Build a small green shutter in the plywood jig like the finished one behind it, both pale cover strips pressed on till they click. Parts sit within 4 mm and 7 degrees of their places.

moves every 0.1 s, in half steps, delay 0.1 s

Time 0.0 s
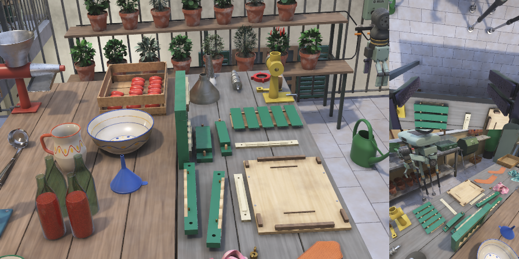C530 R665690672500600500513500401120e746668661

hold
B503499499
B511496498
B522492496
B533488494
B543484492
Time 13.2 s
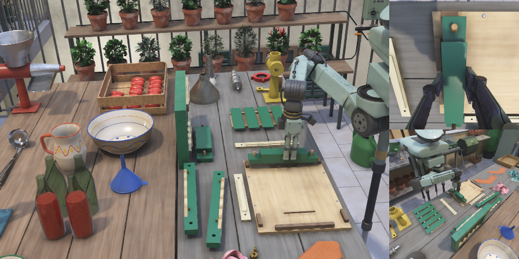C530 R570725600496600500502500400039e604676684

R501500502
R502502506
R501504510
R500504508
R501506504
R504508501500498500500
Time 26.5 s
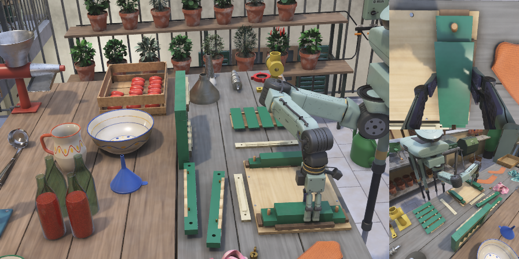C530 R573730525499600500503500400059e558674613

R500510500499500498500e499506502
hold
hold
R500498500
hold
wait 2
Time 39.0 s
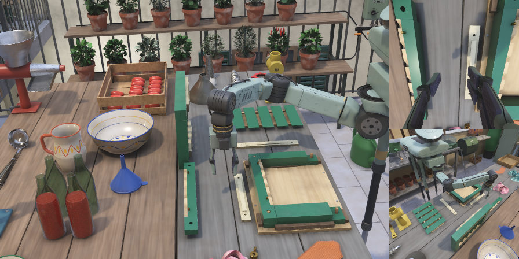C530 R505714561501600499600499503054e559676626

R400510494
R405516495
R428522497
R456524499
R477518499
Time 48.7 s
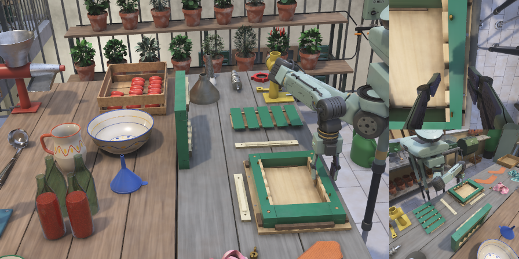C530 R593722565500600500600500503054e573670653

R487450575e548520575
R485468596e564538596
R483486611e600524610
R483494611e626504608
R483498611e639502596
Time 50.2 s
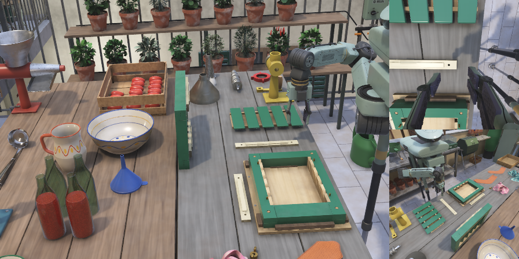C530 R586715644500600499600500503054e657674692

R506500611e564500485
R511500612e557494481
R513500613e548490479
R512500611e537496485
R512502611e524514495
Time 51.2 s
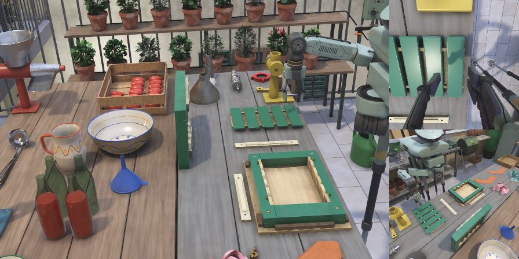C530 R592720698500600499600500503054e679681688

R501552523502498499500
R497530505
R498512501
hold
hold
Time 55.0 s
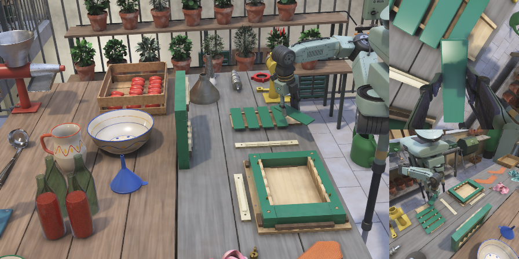C530 R581716661518598513580478556047e653664689

R475500416509464489500e393502497
R474500414510462491500e389492483
R473500416510462491500e395478471
R472498414510462493500e394470459
R472500414512462492500e396472452
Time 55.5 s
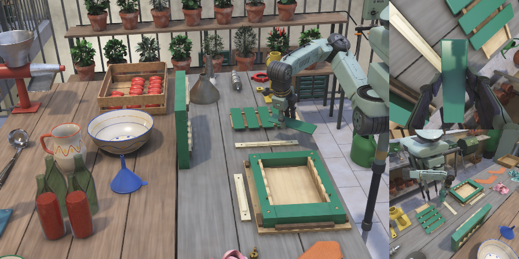C530 R575716639520594528554465577047e626661686

R473500416511462495500e402474444
R473500416511462495500e403476435
R471500417513464496500e407476428
R471504419515464495500e409482421
R473508418516464497500e416486415
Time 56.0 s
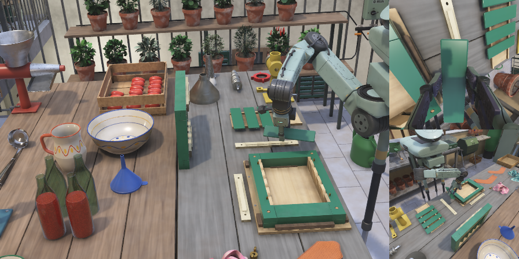C530 R567716617513588545524453585047e599654671

R475516422518464499500e421490411
R476524428520466498500e426494407
R483530449518476499500
R490530474515488502500
R495520491
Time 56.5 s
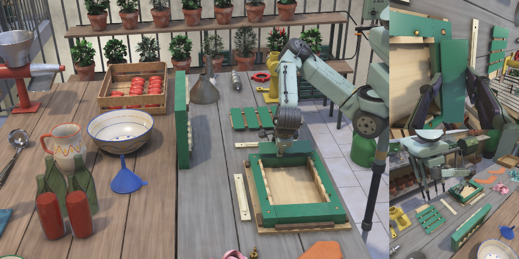C530 R561721598499578562498438578047e578652646

hold
R500500500500500500500
hold
hold
R502502499
R501504498
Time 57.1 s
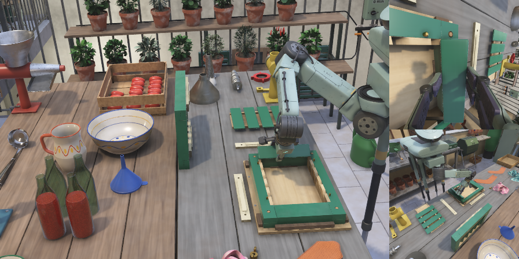C530 R561723598498577564498436576047e577653644

R501506496
R500508494
R502508491
R502508491
R500506492
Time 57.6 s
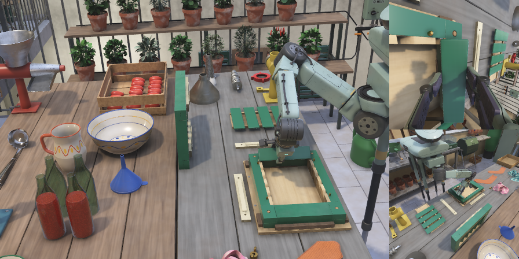C530 R561725596498576564498436576047e576654643

R500506492
R500508492
R502508491
R502508491
R502508491
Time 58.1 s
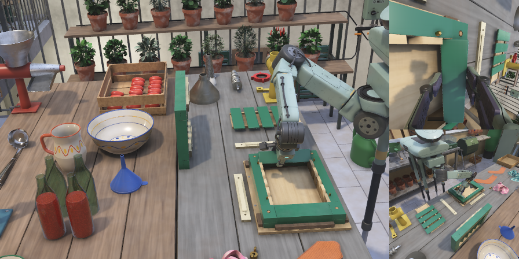C530 R561727594498576564498436576047e574655641

R500508492
R500506492
R499506490
R501508489
R500508492e495498489
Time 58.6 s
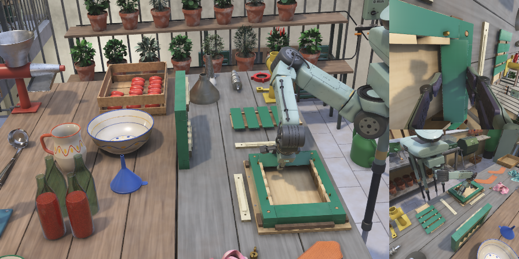C530 R561728592498576564498436576047e572656639

R500506492
R500506492
R502508491
R500508492
R500506492
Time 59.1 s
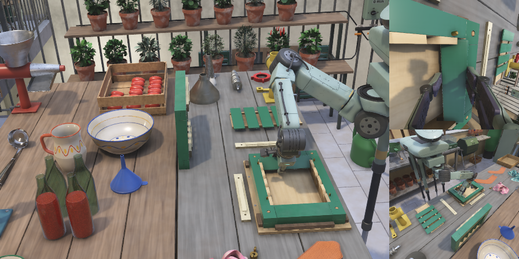C530 R561730589498576564498436576047e570657636

R500504494
hold
hold
hold
R500500500500500500510
R500500500500500500507
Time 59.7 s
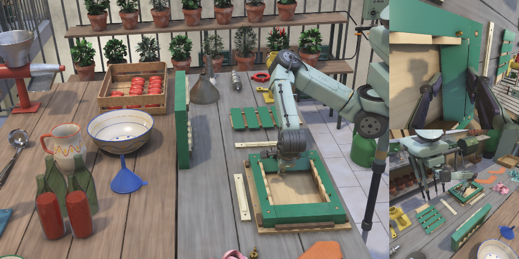C530 R561731588498577564498436577047e569657635

hold
hold
hold
hold
R502480485496500499500
R502458470491502498500
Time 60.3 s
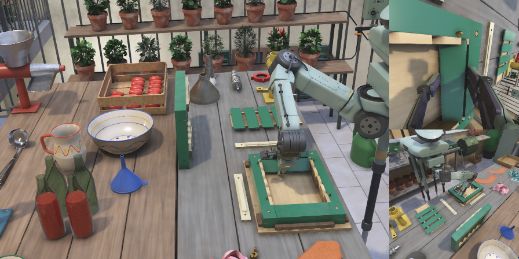C530 R561731588498577564498436577054e569657635

R503438470487508500500e518472503
R506434486484514501500e530470522
R510444520482524501500e541476554
R513460550482530501500e540506586
R515478577484534501500e542530606
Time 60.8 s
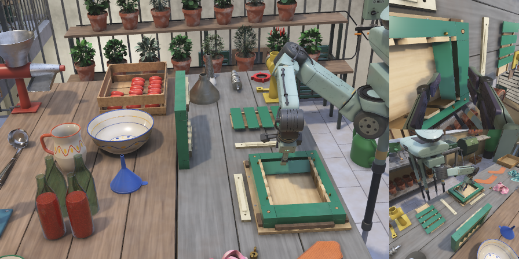C530 R563717586505585553508447584054e575652640

R514488590484536503500
R512496597487538504500
R513498600489536503500e584518600
R514502602489536503500e600506589
R514502602489536505500e607504579
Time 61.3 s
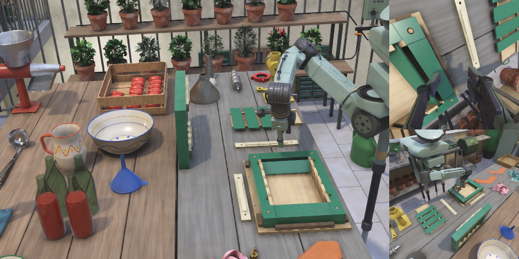C530 R566714610516591537536459584054e591658667

R511500601490536507500e605514571
R511500601490536507500e601526564
R512500603490536507500e602528555
R512500603492536507500e602528547
R511500601492536509500e596530536
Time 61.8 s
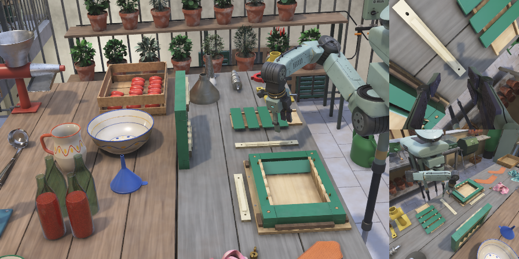C530 R570714636520596522564471571054e618663685

R511502601493536511500e599516525
R512500603493536511500e597512517
R513498600495534510500e584512510
R511500601495536512500e582502501
R511502599495536512500e577488492
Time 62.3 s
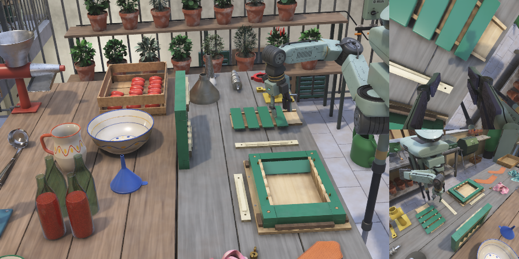C530 R573714662516598509585482549054e643668692

R511502601495536512500e571496493
R510504603498536513500e558512497
R510510602498536513500e549524502
R511518601498536513500e542528502
R511534591500530513500e537534504
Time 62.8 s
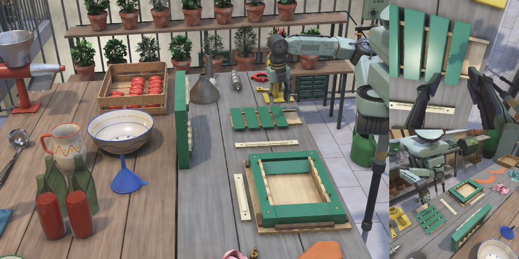C530 R576716691505600500599495516054e662671691

R508550577501526510500e528536504
R504554549502518506500e518532505
R500548521501508504500e507522504
R500530506e505514503
hold
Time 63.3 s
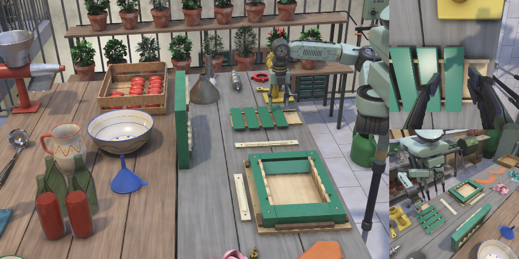C530 R577728702500600499600500502054e666679692

hold
R499500498
R499502498
R501514489
R502526480
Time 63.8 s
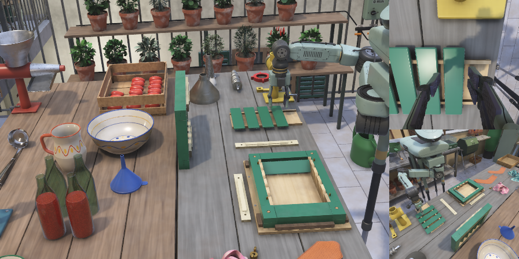C530 R577728702500600500600500503054e666679692

R504530478
R502526485
R502524493
R502520499
R500512500
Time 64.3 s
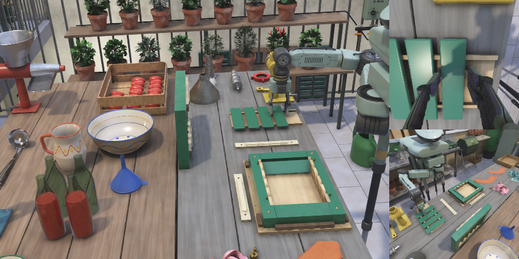C530 R578735698500600500600500503054e668682692

hold
hold
R500500500500500500485
hold
hold
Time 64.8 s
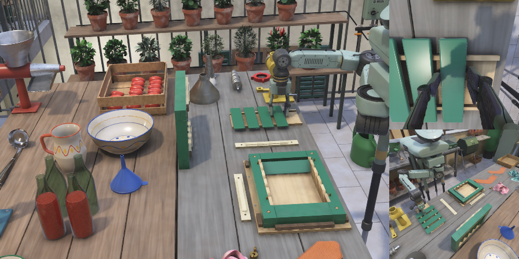C530 R578736698500600500600500503048e668683693

hold
hold
hold
hold
hold
R501472502e501480496
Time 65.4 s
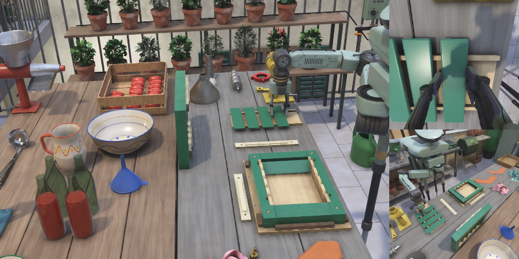C530 R578736698500600500600500503047e668683693

R499440498e496464493
R498418480501492496500e488456493
R495418456500482494500e477456494
R489434430501472489500e465456496
R489458414502466487500e457460496
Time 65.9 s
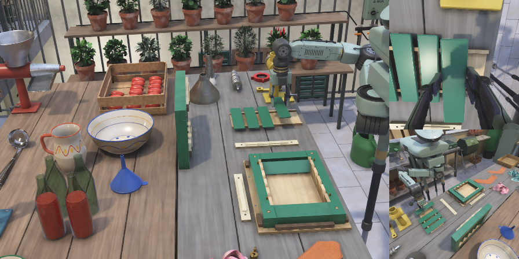C530 R577722694502600500600498508047e666675691

R486478406502462485500e449468498
R488490403502462485500e446476500
R487496402504462486500e439478499
R486498406505462488500e436478496
R486500404507462488500e429476494
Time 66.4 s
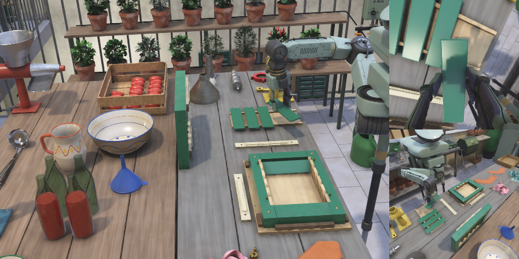C530 R574716668514599507589484542047e649665690

R486500406507462488500e421482493
R486500404507462488500e410492492
R486500404507462488500e404494487
R486500406509464489500e398498480
R486498404510462491500e395490471
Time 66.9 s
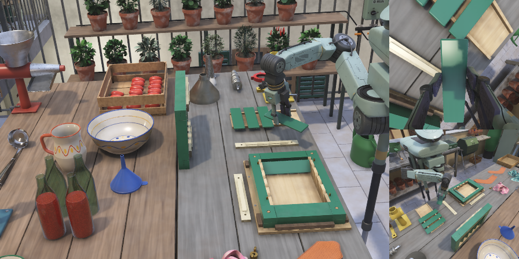C530 R571716647520596518571473565047e632663688

R486500404510462491500e398482460
R487500408510462493500e405472447
R486500406510462493500e404474437
R486500406513462494500e403476429
R484500407513464494500e407478421
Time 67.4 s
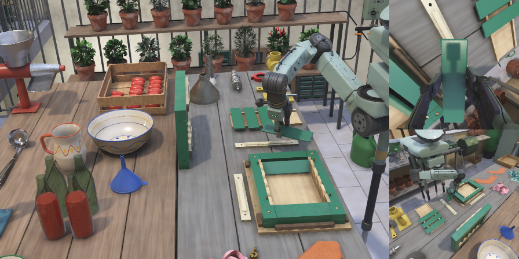C530 R567715622518592535542461582047e605657676

R484500407513462496500e411480414
R484502407513462496500e417484406
R486508406516462497500e421488398
R486516412518466499500e429494394
R487524421518470499500e435500396
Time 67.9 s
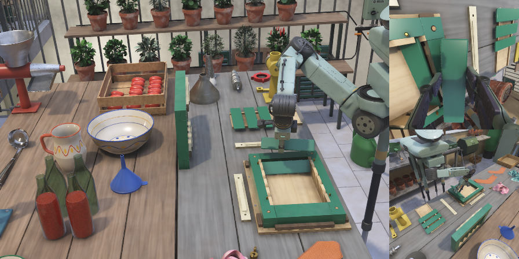C530 R563716598507585552512448584047e583653653

R490530445518478499500
R495532468516486499500
R499522490509494502500
R501508498502498501500
hold
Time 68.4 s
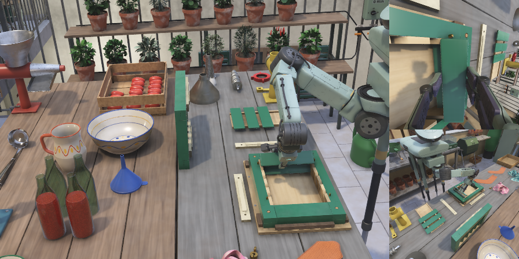C530 R561723585498576564498436576047e571654634

hold
hold
R499502498
R498506494
R500508494
R500508494
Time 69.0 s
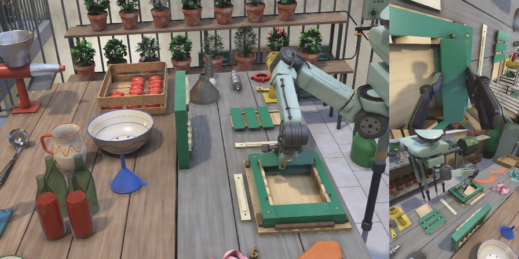C530 R561723585498577564498436577047e570655633

R500506494
R500506492
R500508492
R502508491
R502508491
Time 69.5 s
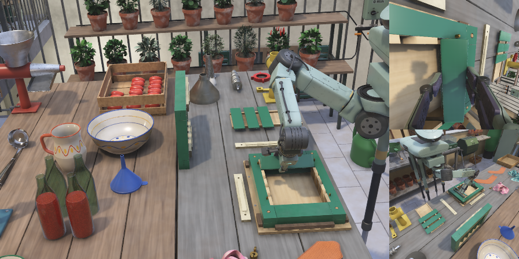C530 R561725583498577564498436577047e569656631

R500506492
R500506492
R500508492
R502508491
R502508491
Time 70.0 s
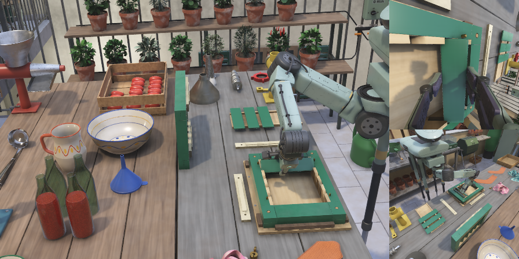C530 R561727581498577564498436577047e568657629

R502506491e498498488
R500506492
R500506492
R500508492
R499508490
